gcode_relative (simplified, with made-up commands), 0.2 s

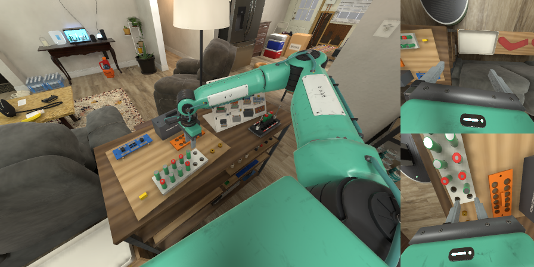R 509 -187 130, -1 0 -100, 99 15 -1, 35. L 405 350 366, 0 0 -100, 0 100 0, 110. Base. Head -28 45. Camera 127 -36 598, 63 -33 -71, -46 -89 0

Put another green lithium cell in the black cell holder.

T1 G91 G1 X-0.1 Y13.1 Z-14.6 A0.0 B0.0 C0.0 S36.5
T2 G91 G1 X0.1 Y0.3 Z-0.1
